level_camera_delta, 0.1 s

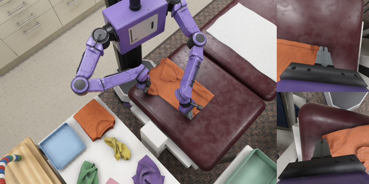R -1 1227 546, 11 99 -8, 43 3 90, 4. L 272 1233 364, 31 88 -36, -73 -2 -68, 3. Base. Camera 2024, -3 92 40, 100 4 0

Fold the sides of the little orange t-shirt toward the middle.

R515476514495502502502 L506490507498500503497 B500500500
